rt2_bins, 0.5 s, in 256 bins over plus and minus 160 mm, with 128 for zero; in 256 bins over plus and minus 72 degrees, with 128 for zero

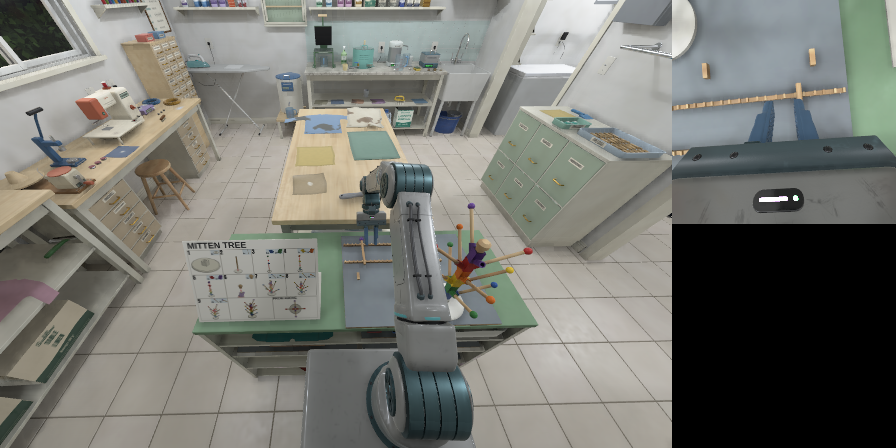R 573 4 911, -53 -4 -85, 0 100 -4, 24. Base. Camera 5 150 1605, 69 -1 -72, -1 -100 0

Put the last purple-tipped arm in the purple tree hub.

0 140 144 99 131 133 130 200 128 128 128
